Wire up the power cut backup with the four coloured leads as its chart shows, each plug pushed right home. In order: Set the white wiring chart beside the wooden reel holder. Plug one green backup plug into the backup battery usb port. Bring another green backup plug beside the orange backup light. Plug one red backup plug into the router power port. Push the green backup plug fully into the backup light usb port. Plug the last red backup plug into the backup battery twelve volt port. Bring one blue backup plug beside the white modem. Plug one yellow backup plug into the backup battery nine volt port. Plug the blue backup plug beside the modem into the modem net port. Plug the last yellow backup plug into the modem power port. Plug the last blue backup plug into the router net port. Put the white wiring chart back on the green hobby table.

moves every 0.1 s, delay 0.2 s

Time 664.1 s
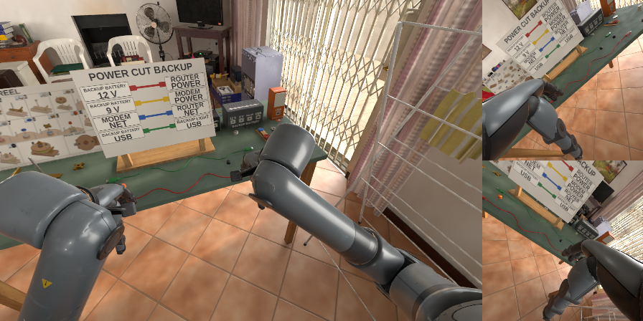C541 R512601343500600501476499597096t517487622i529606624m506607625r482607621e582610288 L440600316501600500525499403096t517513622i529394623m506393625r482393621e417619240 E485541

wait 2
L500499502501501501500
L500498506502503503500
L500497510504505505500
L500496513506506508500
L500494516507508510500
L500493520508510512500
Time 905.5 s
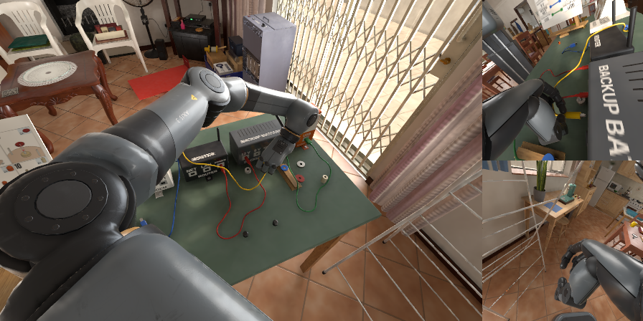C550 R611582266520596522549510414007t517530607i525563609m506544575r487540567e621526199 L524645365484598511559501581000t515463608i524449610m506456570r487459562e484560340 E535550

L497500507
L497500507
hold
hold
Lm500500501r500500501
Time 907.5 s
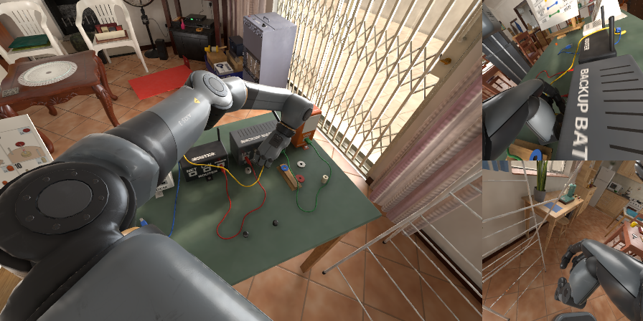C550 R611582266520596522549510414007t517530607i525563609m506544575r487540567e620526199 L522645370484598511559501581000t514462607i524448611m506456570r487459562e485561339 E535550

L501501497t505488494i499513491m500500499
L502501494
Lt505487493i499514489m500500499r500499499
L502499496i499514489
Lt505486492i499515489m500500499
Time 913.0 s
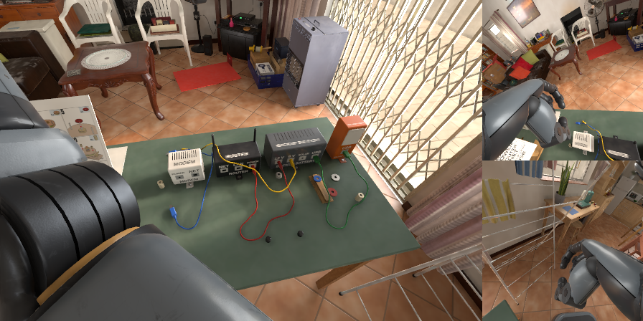C550 R611582266519596522549510414007t517530607i525563609m506544575r487540567e620526199 L480529372510599504569496428007t517470607i525438609m506456575r487460567e418512316 E535550

B500500571
R500500500 B500500576
L499500499 B500500579
B500500582
B500500584
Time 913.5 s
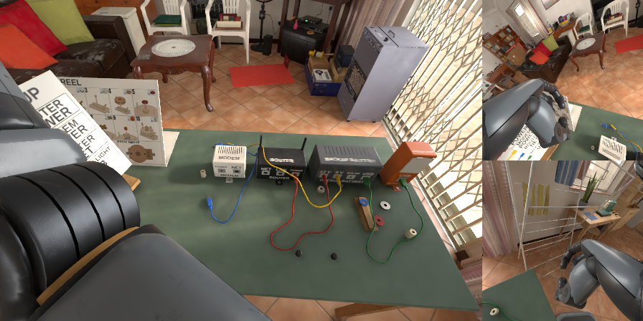C550 R611582266519596522549510414007t517530607i525563609m506544575r487540567e620526199 L480529372510599504569496428007t517470607i525438609m506456575r487460567e418512316 E535550

B500500586
B500500586
R500500500 B500500586
B500500586
B500500584
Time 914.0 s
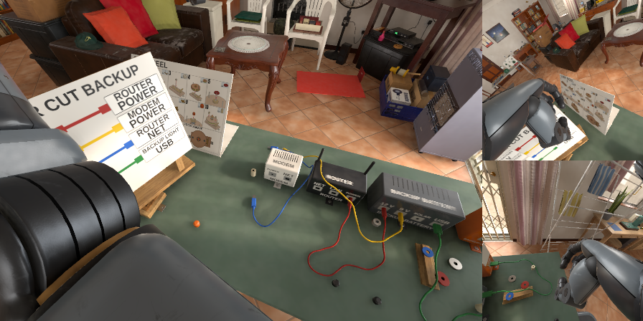C550 R611582267519596522549510414007t517530607i525563609m506544575r487540567e621526199 L480529372510599504569496428007t517470607i525438609m506456575r487460567e418512316 E535550

B500500583
B500500582
B500500579
B500500575
B500500571
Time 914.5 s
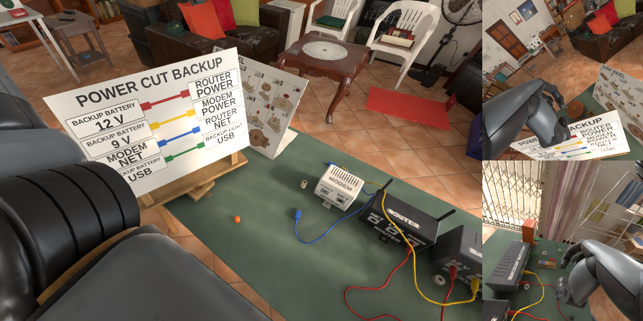C550 R611582267519596522549510414007t517530607i525563609m506544575r487540567e621526199 L480529372510599504569496428007t517470607i525438609m506456575r487460567e418512316 E535550

B500500567
B500500563
R500500499 B500500557
L501499500 B500500551
B500500545
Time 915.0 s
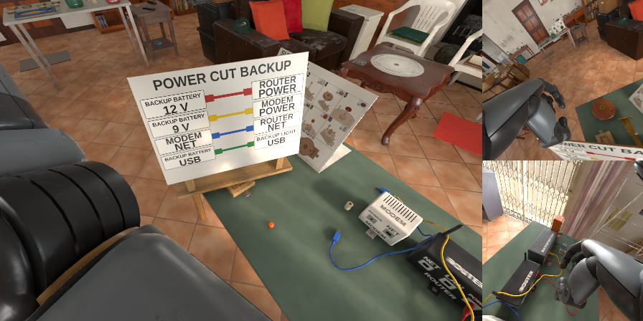C550 R611582267520596522549509414007t517530607i525563609m506544575r487540567e621526199 L480529372510599504569496428007t517470607i525438609m506456575r487460567e418512316 E535550

B500500539
R501500499 B500500532
B500500526
L501500499 B500500519
R500500499 B500500512
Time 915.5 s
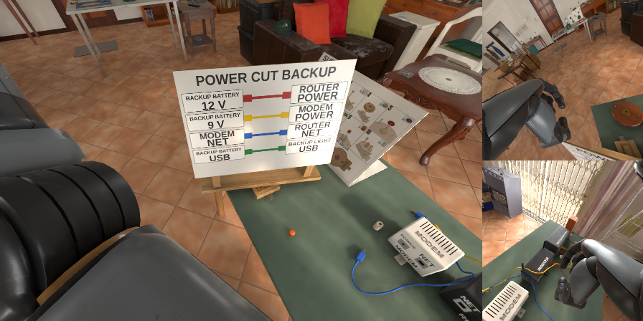C550 R611582266520596522549509414007t517530607i525563609m506544575r487540567e621526199 L480529372510599504569496428007t517470607i525438609m506456575r487460567e418512316 E535550

L502500500
R501500499
hold
hold
hold
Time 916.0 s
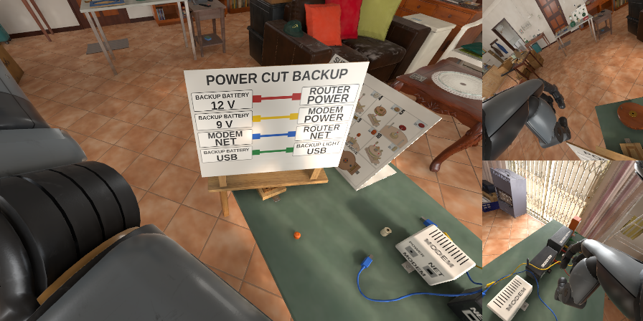C550 R611582266520596522549510414007t517530607i525563609m506544575r487540567e621526199 L481529373510599504569496428007t517470607i525438609m506456575r487460567e418512316 E535550

L499500500
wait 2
E499500
E486500
E461500
E428500
E397500
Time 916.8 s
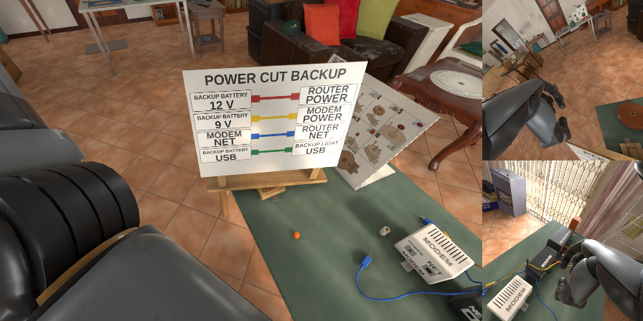C550 R610582269519596522552510415007t517530607i525563609m506544575r487540567e621526202 L477529372509599504571496430007t517470607i525438609m506456575r487460567e416512313 E533550

E371500
E355500
E350500
E358500
E376500
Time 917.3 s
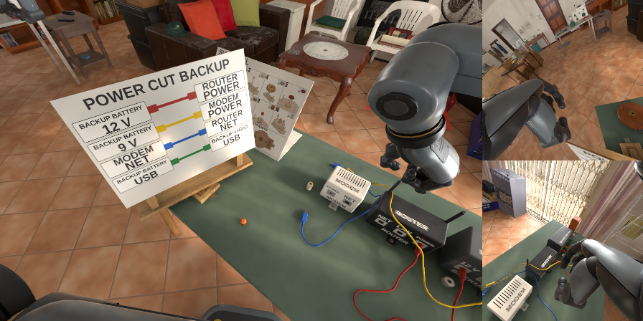C550 R568582324503596529591510460007t517530607i525563609m506544575r487540567e616526276 L400529332505599509599496484007t517470607i525438609m506456575r487460567e384512249 E498550

E404500
E440500
hold
hold
hold
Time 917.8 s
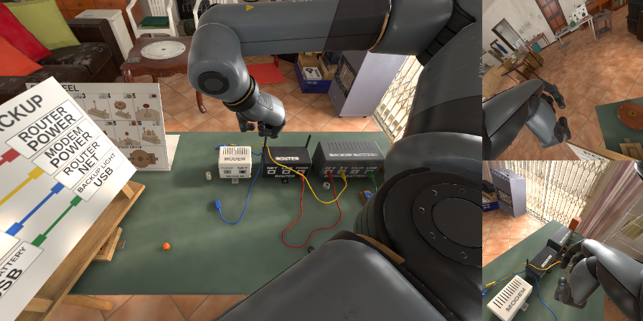C550 R509582345487596526598510515007t517530607i525563609m506544575r487540567e575526330 L362529262500599510592496539007t517470607i525438609m506456575r487460567e392512184 E466550

hold
hold
hold
R492517492501504498500t500499500i500501499e481499508
R483534484503508496500t500497501i500503500e459497515
R477542480504509494500t500497500e445497517
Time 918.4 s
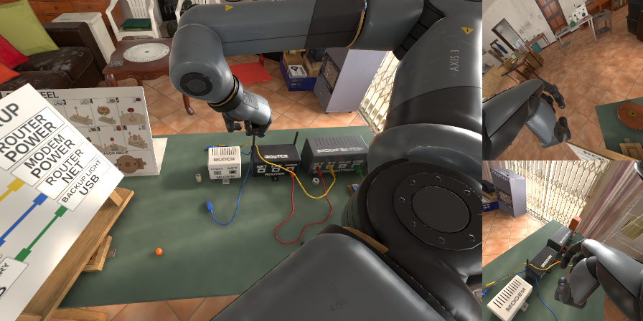C550 R505585344488596527599509515007t517530607i525563609m506544575r487540567e569526333 L361529259499599511591496541007t517470607i525438609m506456575r487460567e393512182 E465550

R477543479504510494500e439497512
R478543479503510494500e434498506
R479543480503510494500e434502501
R480543480502510494500e436510497
R479544480502510494500e441519494
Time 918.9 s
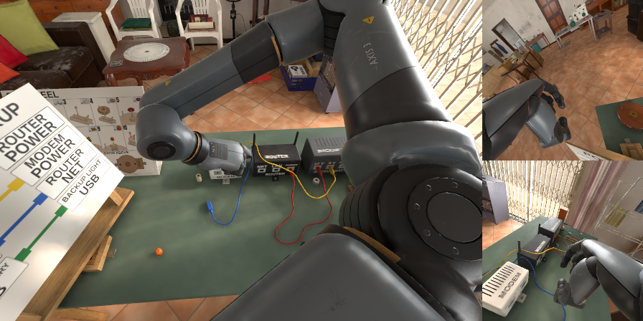C550 R493608334505594535600496496011t517527607i526566609m506544575r487540567e536525339 L361529259499599510591496541007t517470607i525438609m506456575r487460567e394512181 E465550

R479544481502509494500e447531492
R480545482502509494500
R486543487501508495500
R493538492501506497500
R498523497
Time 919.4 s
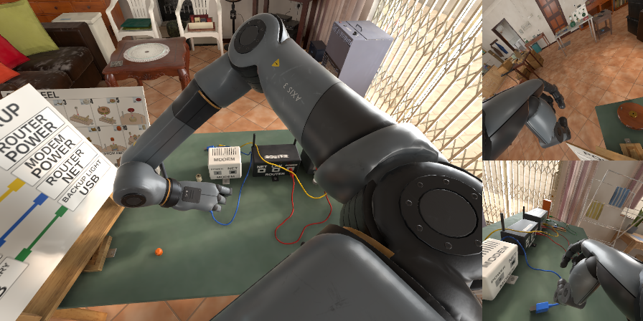C550 R483632325522591536596485478011t517527607i526566609m506544575r487540567e510542335 L361529259499599510591496541007t517470607i525438609m506456575r487460567e394512181 E465550

R499508499500500500500
hold
hold
hold
hold
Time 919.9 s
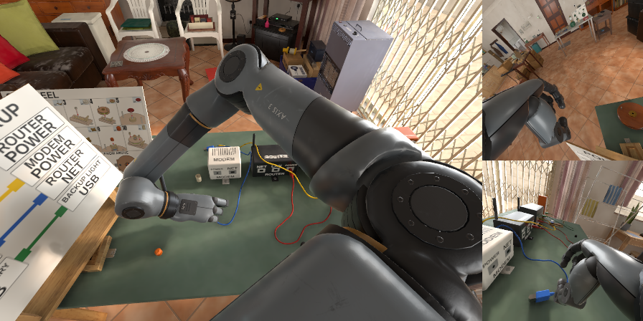C550 R482638324524590536596484476011t517527607i526566609m506544575r487540567e507547334 L361529259499599511591496541007t517470607i525438609m506456575r487460567e393512182 E465550

R498511503
R496523506500499500500
R496527506
R496524504
R498520502
R499516500
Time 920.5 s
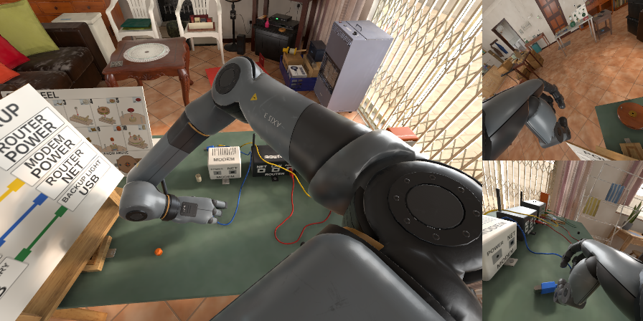C550 R481647327524590536596483477011t517527607i526566609m506544575r487540567e504554332 L361529259499599510591496541007t517470607i525438609m506456575r487460567e393512181 E465550

R500509500
hold
R501501500t500500501
hold
hold
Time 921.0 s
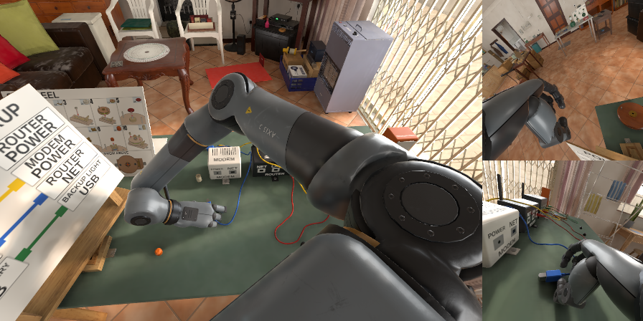C550 R480652327524590536596484477011t517527607i526566609m506544575r487540567e503557331 L361529259499599511591496541007t517470607i525438609m506456575r487460567e393512182 E465550

Rt500502501i500497500
Rt500504501i500495500
Rt500504500i500495499
Ri500495500
Rt499502500i499495500
Ri499495500
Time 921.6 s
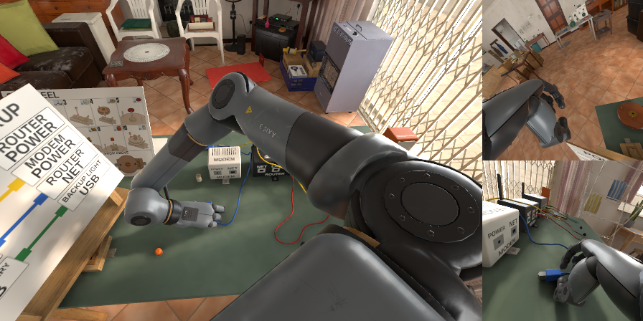C550 R480652327524590536596484477005t518530608i525561609m506544575r487540567e503557331 L361529259499599511591496541007t517470607i525438609m506456575r487460567e393512181 E465550

Rt499503500i499495500
Rt500503500i500495500
Rt501504498i500496497m500500499
Rt502515493i499486490m500500497r500500498
Rt504523487i499479483r500500497
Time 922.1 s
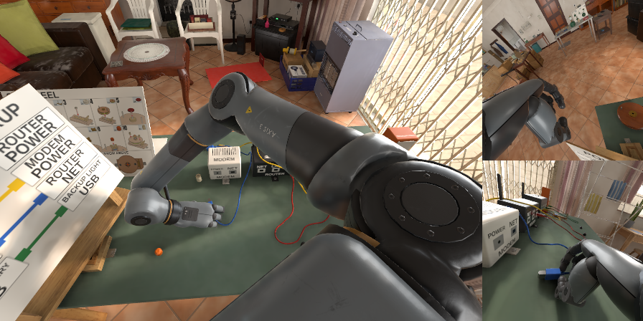C550 R480652327524590536596484477001t517532608i525556610m506544575r487540567e503557331 L361529259499599511591496541007t517470607i525438609m506456575r487460567e393512182 E465550

Rt504525485i498477482m500500497
Rt504520489i499483488m500500497r500500497
Rt504516492i499486491m500500497r500500497
R500499500t503512494i499489493m500500497r500500497
R500494500t502510495i499490494m500500497r500500497
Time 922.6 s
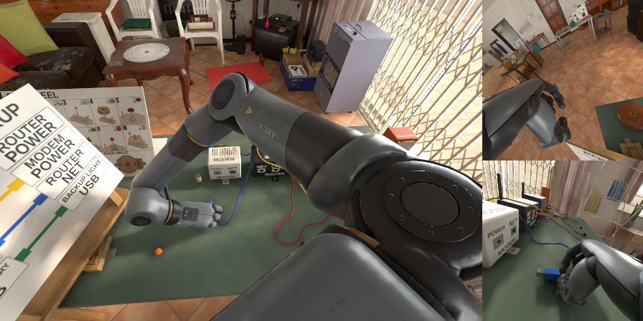C550 R480653327524590536596484477000t516537607i524551608m506544570r487540563e503557331 L361529259499599510591496541007t517470607i525438609m506456575r487460567e393512181 E465550

R500488500m500500497
R500483501m500500497r500501497
R500479501
R500476500t503511495i499489494m500500497
R500475500m500501498r500501499
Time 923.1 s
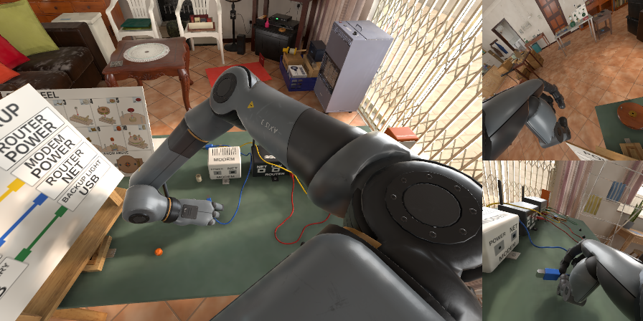C550 R480647327524590536596484477000t516537607i524551608m506544566r487541558e505553332 L361529259499599510591496541007t517470607i525438609m506456575r487460567e393512181 E465550

R500484500
R500494500
hold
Rt503512494i499489492r500501499
R501500500499500501500
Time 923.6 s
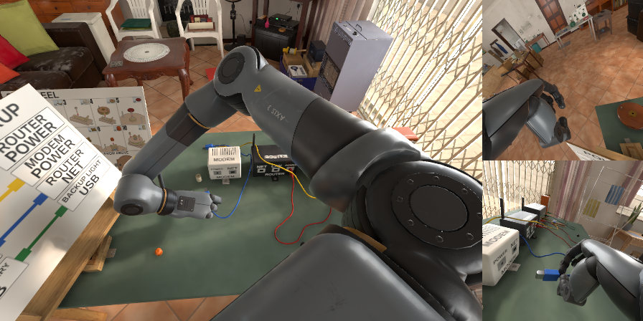C550 R480639327524590536596484477000t516537607i524550609m506545563r487542557e506548333 L361529259499599510591496541007t517470607i525438609m506456575r487460567e393512181 E465550

R504499501496501507500
R507498502493502512500
R509498502492503515500t504513493i499488491
R510498502492504516500t504516492i499486489
R509498501492504517500t503512494i499489492
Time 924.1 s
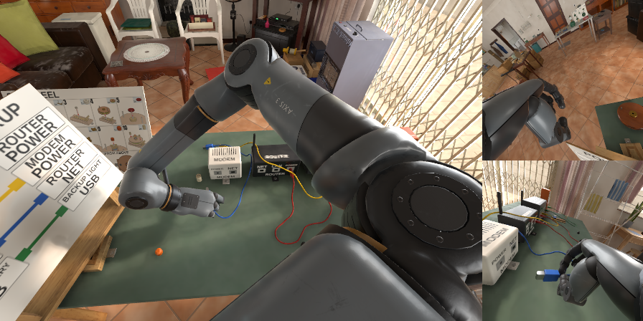C550 R482639327513595530597494476000t516537607i524550609m506545563r486543556e516544338 L361529259499599511591496541007t517470607i525438609m506456575r487460567e394512181 E465550

R509498501493504517500t504513493i499488491
R509498501493503516500
R510499501494503517500t504512494i499489492
R509500501494504517500
R509500501494504517500e542494497
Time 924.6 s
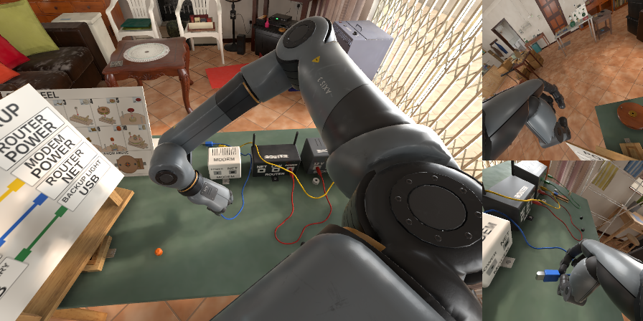C550 R486638328484597517593521470000t515537607i524550609m506545563r486543556e540539342 L361529259499599511591496541007t517470607i525438609m506456575r487460567e393512181 E465550

R509501502495503517500
R509501501496503518500t504513493i499487491
R509502501497503518500t504512494i499489492
R509502501497504518500
R508502501497504518500
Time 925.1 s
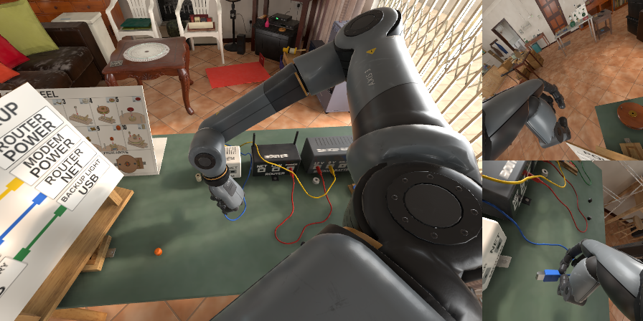C550 R490638328454588512580547462000t515537607i524550609m506545563r486543556e563537338 L361529259499599510591496541007t517470607i525438609m506456575r487460567e394512182 E465550

R508503501498503518500
R508504501499503518500t504513493i499487491
R507505501499504518500
R507505501500504518500t504516492i499485489
R507506501501503517500r500500501
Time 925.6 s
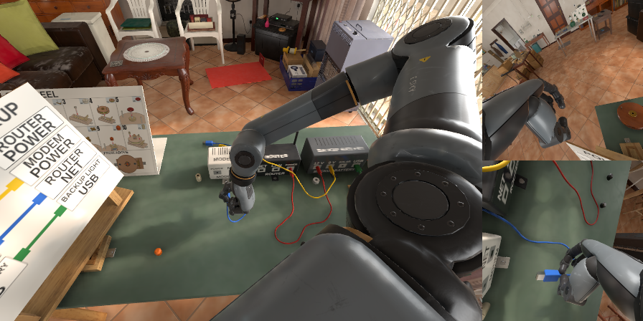C550 R493639329428569513558569456000t515537607i524550609m506545563r486543556e582538329 L361529259499599510591496541007t517470607i525438609m506456575r487460567e393512182 E465550

R508510502501502512500t504513494i499488491m500500501
R509513503500501506500t504510495i499490493m500499503r500499502
R506509502t504506497i500493495m500499504r500499503
Rt504504498i500495496m500499504r500499504
Rt503504498m500500503
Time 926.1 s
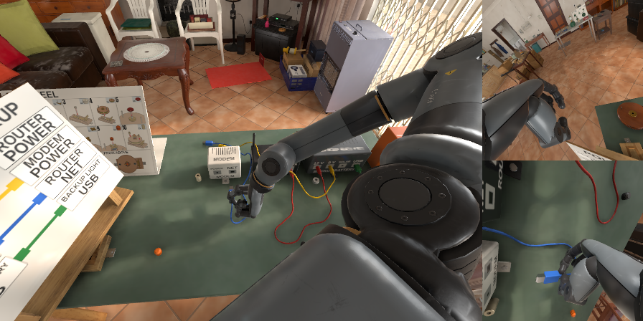C550 R497644330416552516540579455000t514538607i524550610m506544565r487542558e589540324 L361528259499599511591496541007t517470607i525438609m506456575r487460567e393512182 E465550

Rm500500502r500499502
Rt503506498i500494496
R500501500i499493496
Rt503507497m500500499
hold
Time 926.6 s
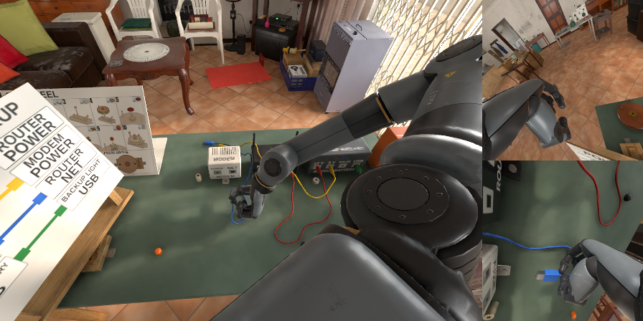C550 R497644330416552516540579455000t515537608i524551609m506544569r487541561e589540324 L361529259499599511591496541007t517470607i525438609m506456575r487460567e393512182 E465550

R500500501t503508496i499492494r500501499
R499500509498500498500
R498501518495499497500t503509495i499491493m500500498r500501498
R498501522494499497500
R498501522495499497500t504511495i499490493r500500498
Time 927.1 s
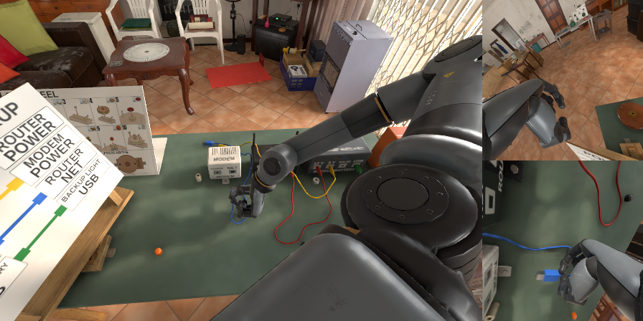C550 R497644332417554515542578453000t515537608i524550610m506544568r487542561e588541325 L361529259499599511591496541007t517470607i525438609m506456575r487460567e393512182 E465550

R498500520i499489492
R498500518t504512494
R499500510500500500500i499488492
Ri499488491m500501499
Rm500501498r500501499
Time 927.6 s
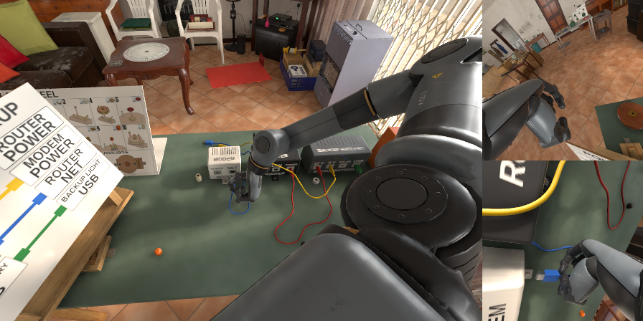C550 R496645343418557510545573449000t515538608i524550610m506544566r487542558e586542327 L361529259499599511591496541007t517470607i525438609m506456575r487460567e393512182 E465550

hold
R500500501m500500498r500501499
R500500505501501501500
R499501509501502503500
R499501510
R500501509
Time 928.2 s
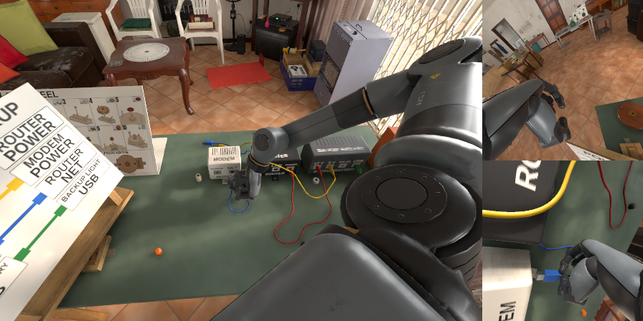C550 R496644344418556511544574449000t515537608i524550610m506545564r486543557e586543327 L361529259499599510591496541007t517470607i525438609m506456575r487460567e393512182 E465550

R500500509
R500500508
R499499507501501500500t505513493i499487490r500500499
Rt505515491i499485488
Rt506518490i499483486
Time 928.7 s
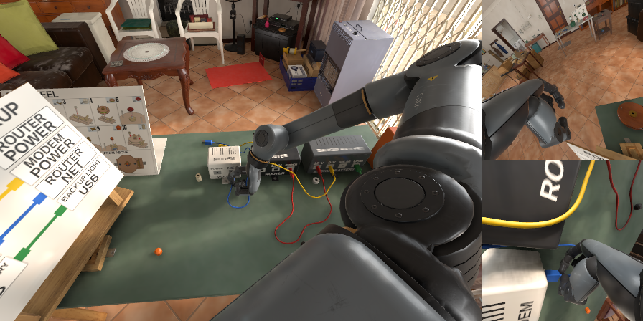C550 R496645348417555512542575449000t514538608i524550610m506545563r486543557e586544328 L361529259499599511591496541007t517470607i525438609m506456575r487460567e393512182 E465550

Rt506519488i498481484
hold
R499499508t506517491i499483487m500500501r500500501e497498502
R499500512t506514492i499486489m500500502r500499502e496499503
R498500516t505511494i499488491m500500503e496502503
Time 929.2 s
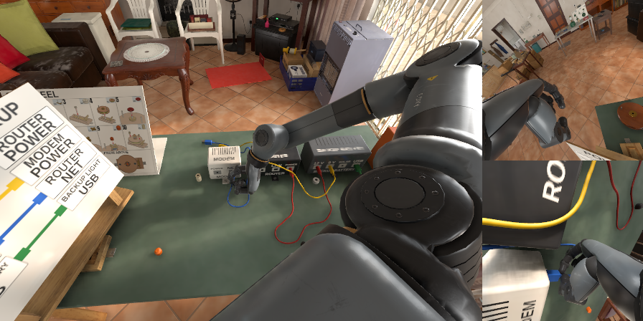C550 R496645349417555512542575448000t514539607i524551610m506545563r486543556e585543328 L361529259499599511591496541007t517470607i525438609m506456575r487460567e393512182 E465550

R498500519t505507496i499490493m500499503r500499503e496501503
R498499519t505503498i499493495m500499503r500499503
R498499518t505502499i499493496m500499503r500499503
R499499513
R500500507t504504498i499490495m500500502r500500502
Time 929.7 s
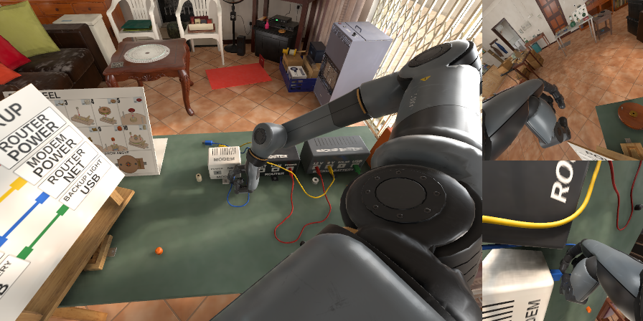C550 R495646351417555511543574448000t513540607i524553610m506544568r487541560e584545330 L361529259499599511591496541007t517470607i525438609m506456575r487460567e393512183 E465550

R500500507
R500500507t504506497i499489494
hold
hold
R499500511t504508496i499488493r500500499
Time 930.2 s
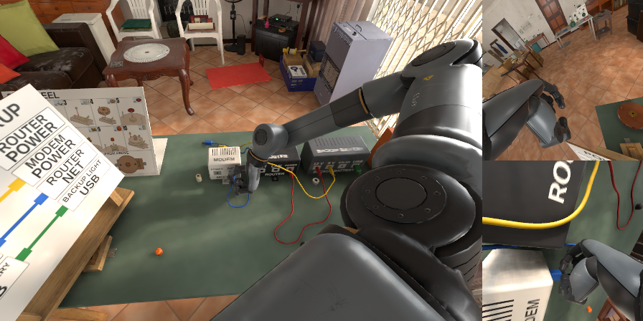C550 R496645350417555512542575448000t514539608i524552610m506544570r487541563e584544329 L361529259499599511591496541007t517470607i525438609m506456575r487460567e393512182 E465550

R498500514
R498500518t504509495i499487492m500500499
R498500520
R498500521t505510494i499486491
R498500520
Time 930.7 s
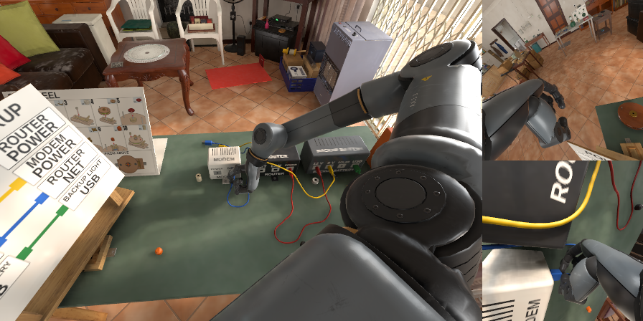C550 R495646351417555511543574448000t514540607i524553610m506544570r487541562e584545330 L361529259499599511591496541007t517470607i525438609m506456575r487460567e393512183 E465550

R499500515t505511494i499484490m500500499r500500499
R500500510
R500500509t505512493i499483489
hold
R499499510t506513492i499483488m500501499r500500499
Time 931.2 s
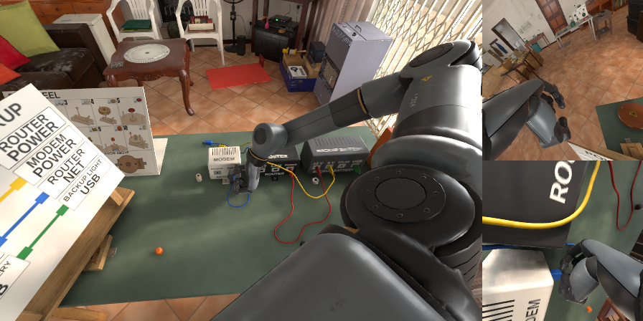C550 R496646350417555512542574448000t514540608i524553610m506544568r487541561e584544329 L361529259499599511591496541007t517470607i525438609m506456575r487460567e393512182 E465550

hold
Rt506514491i499482487
R499500513
R498500517t506515490i499481486m500500499r500501499
R498499520
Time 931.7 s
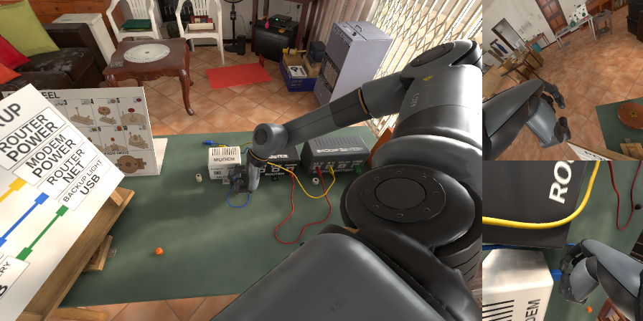C550 R495646350417555512542574448000t514540608i524553610m506545567r487541560e584544329 L361529259499599511591496541007t517470607i525438609m506456575r487460567e393512182 E465550

R497499523t506516489i498480485
R497500524
R498500522
R499499518t506517489i498478484m500500499r500500499
R499499513t507518488
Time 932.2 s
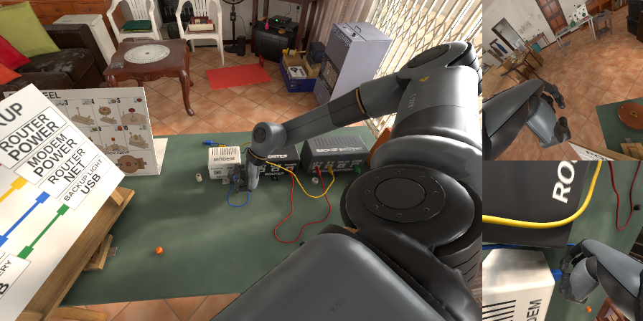C549 R495646352418556511543573447000t514541607i524553610m506545567r487542559e584545331 L361529259499599511591496541007t517470607i525438609m506456575r487460567e393512183 E465550

R499499512i498478483m500500499
hold
Rt507519487i498477482m500500499r500500499
hold
R499499511t507520486i498476481m500500499
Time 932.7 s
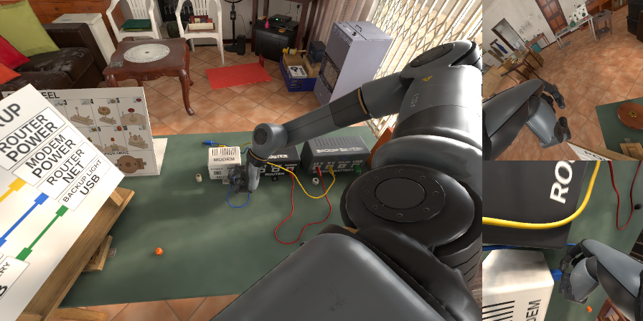C550 R495646350418555512542574448000t514541607i524553610m506545565r487542558e584544329 L361529259499599511591496541007t517470607i525438609m506456575r487460567e393512182 E465550

R500499503
R500499495t508521485i498475480r500501499
R500499493t508520486i499477481m500500499
Rt507518488i498480483
Rt507516490i499482486m500500501r500500501
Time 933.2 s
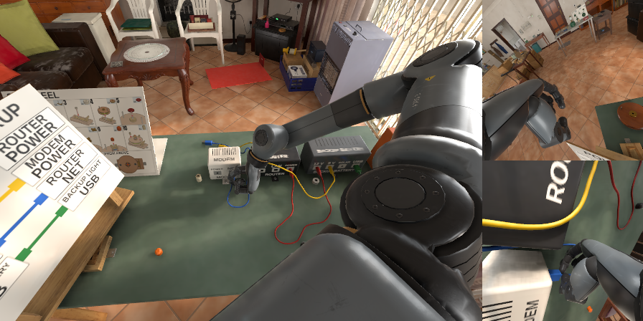C550 R496645349417555513541575448000t513540608i524551610m506545564r486543557e585543327 L361529259499599510591496541007t517470607i525438609m506456575r487460567e393512181 E465550

Rt506513492i499485488r500499502
Rt505511494i499487490m500500503
R500500501t505508496i499490493r500499502
R500500507t505505498i500493495m500499503r500499503
R500500510t505504498m500499503r500499503
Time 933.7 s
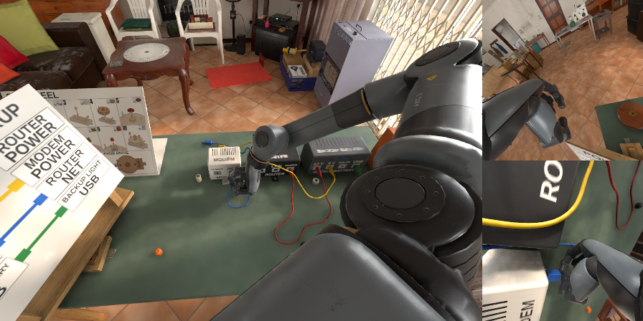C550 R496645348417555513542575448000t513539608i524551610m506544566r487542558e585544328 L361529259499599510591496541007t517470607i525438609m506456575r487460567e393512181 E465550

R499499511
Rm500500503r500500502
hold
R500500509
hold
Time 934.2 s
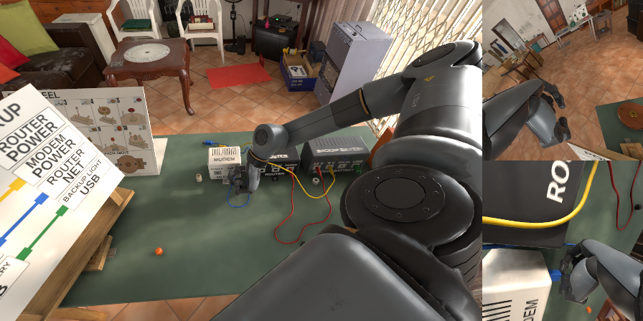C550 R496645350417555512542574448000t513539608i524551610m506543570r487541562e585544329 L361529259499599511591496541007t517470607i525438609m506456575r487460567e393512182 E465550

R500500508501500501500
R501500505501499503500
R502500502500498505500
R502500501500496506500
R503500502500496506500
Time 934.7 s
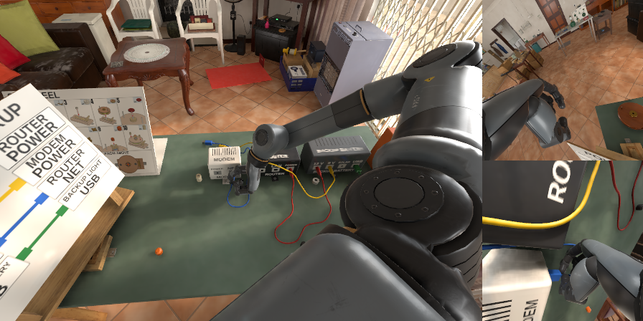C550 R496645349416553511541576449000t513539608i524551610m506544571r487541563e586545328 L361529259499599511591496541007t517470607i525438609m506456575r487460567e393512182 E465550

R502500504500498504500t504506497i499492495
R501499506500499502500
R500499509500500500500t504507496i499491494m500500499
R500499511
Rt505508496i499490493
